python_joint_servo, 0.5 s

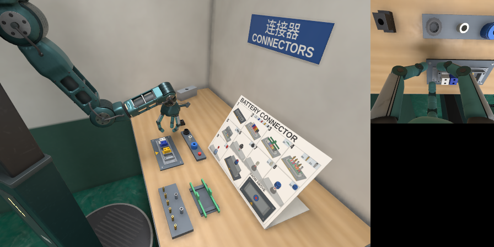R joints 44 16 91 33 -87 126, 418 -245 868, -4 3 -100, -96 -26 3, 39, tips 0 -20 153, 17 10 152, -38 22 153. Torso joints 745. Base. Camera -267 -642 1432, 75 35 -56, 41 -91 -2
arm.servo_j([0.768, 0.277, 1.580, 0.579, -1.511, 2.191])
arm.gripper.move(0.039)
arm.move_thumb(0.000, -0.020, 0.153)
arm.move_index(0.017, 0.010, 0.152)
arm.move_middle(-0.038, 0.022, 0.153)
torso.move(0.745)
base.move(0.000, 0.000, 0.000)

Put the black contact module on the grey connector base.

arm.servo_j([0.588, 0.587, 1.030, 0.535, -1.157, 2.234])
arm.move_index(0.018, 0.010, 0.152)
arm.move_middle(-0.038, 0.023, 0.152)
